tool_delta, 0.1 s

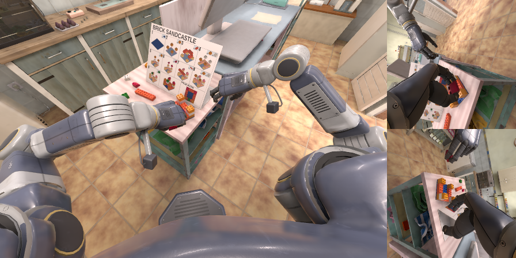R 123 374 384, 0 90 44, -100 0 0, 48, tips 15 15 124, 24 79 126, 6 79 125, -10 40 66, -22 39 59. L -77 382 261, -19 90 39, -91 0 -42, 27, tips 15 -26 124, 24 -68 126, 6 -68 125, -10 -42 56, -22 -41 51. Base. Camera 1389, 0 84 54, 100 0 0

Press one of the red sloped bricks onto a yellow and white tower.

R500500500500500500499t500501500i500499500m500499500r500500500l500501499 L500500500500500500485t501489497i499506499m500506498r500500500l501501501 B519561459
